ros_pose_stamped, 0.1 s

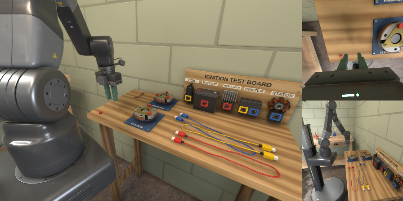R 340 153 89, 5 1 -100, 24 -97 1, 30. Camera 39 -382 354, 66 62 -43, 69 -72 1
pose: {position: {x: 0.3397, y: 0.1535, z: 0.0894}, orientation: {x: 0.993, y: 0.119, z: 0.025, w: 0.000}}
gripper: {position: 0.0298}

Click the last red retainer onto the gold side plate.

pose: {position: {x: 0.3084, y: 0.1913, z: 0.0822}, orientation: {x: 0.993, y: 0.119, z: 0.008, w: -0.001}}
